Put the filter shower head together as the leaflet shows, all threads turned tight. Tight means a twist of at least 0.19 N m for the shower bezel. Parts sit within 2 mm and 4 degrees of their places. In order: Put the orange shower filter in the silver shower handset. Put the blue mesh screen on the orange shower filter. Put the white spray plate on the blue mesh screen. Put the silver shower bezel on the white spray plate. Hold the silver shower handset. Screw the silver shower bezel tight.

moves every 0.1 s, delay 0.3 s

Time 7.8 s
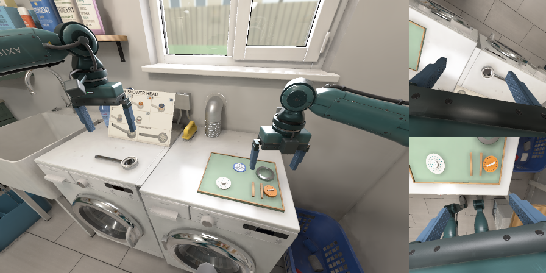C533 R550579330500600501600500499110e611537287 L433555343501600500400501501110e390513283

hold
B500501500
B501504500
B503508500
B505512500
B506516500
B507520500
B508523500
B509526499
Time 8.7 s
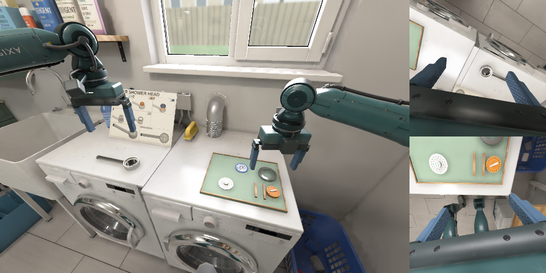C533 R550580330500600501600500499110e610537287 L433555343501600500400501501110e389513283

B510529499
B511532500
B512533500
B513535500
B513536500
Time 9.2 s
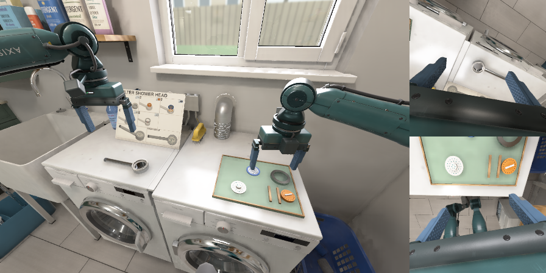C533 R550580330500600501600500499110e611537287 L433555343501600500400501501110e389513283

B513537499
B513537499
B513537500
B513537500
B513536500
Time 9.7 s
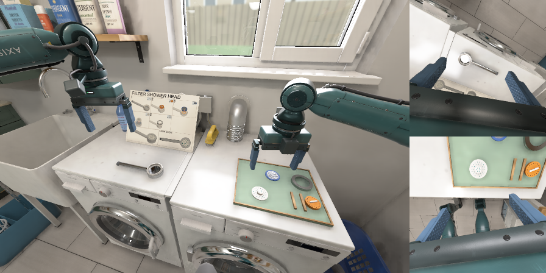C533 R550579330500600501600500499110e609537288 L433555343501600500400501501110e388513283

B512534500
B512532499
B511530499
B510528500
B509525500
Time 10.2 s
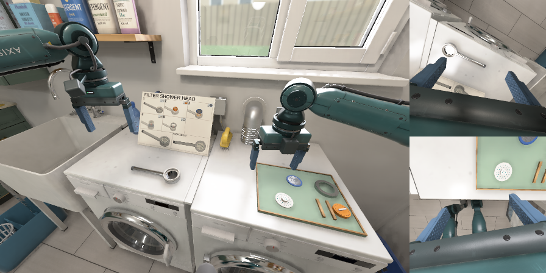C533 R550579329500600501600500499110e609537287 L433555343501600500400501501110e388513283

B508522500
B506518500
B505514500
B504511500
B502507500
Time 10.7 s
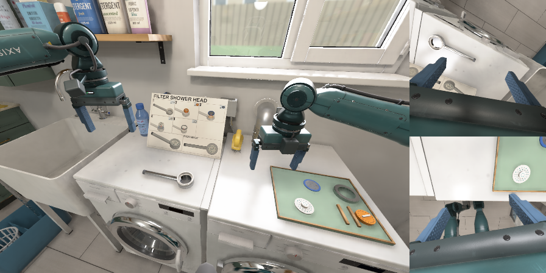C533 R550579329500600501600500499110e610537287 L433555343501600500400501501110e389513283

hold
hold
hold
hold
hold
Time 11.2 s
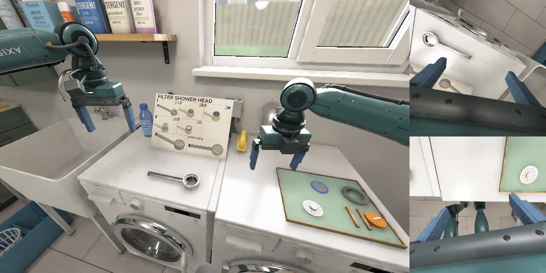C533 R550579330500600501600500499110e611537287 L433555343501600500400501501110e390513283

hold
hold
R511503498500508500460 L500506502497493500460
R524507496500516500460 L501514505495485500460
R536512494500518500460 L502521508494482500460
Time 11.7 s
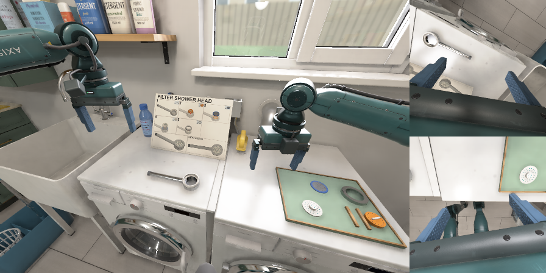C533 R550579330500600501600500499110e611537287 L433555343501600500400501501110e390513283

R544514493500518500460 L503525510494483499460
R548515492500518500460 L502529511494483498460
R549515492500518500460 L502532512495483498461
R549515492499518499460 L503533513495483498500
R550516492499518499460 L504533514495483498500e511513514
